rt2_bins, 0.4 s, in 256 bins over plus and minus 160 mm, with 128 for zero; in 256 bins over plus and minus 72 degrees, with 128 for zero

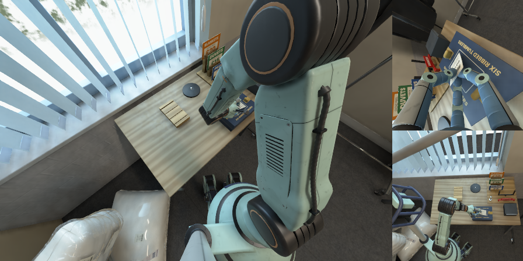R 421 -36 120, 48 -66 -58, -35 46 -82, 0, tips 0 -10 146, 6 3 147, -6 3 146. Base. Camera 35 206 690, 42 -3 -91, -7 -100 0

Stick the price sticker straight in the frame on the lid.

0 127 130 123 128 128 128 255 128 128 128 128 128 128 128 128 128 128 128 128
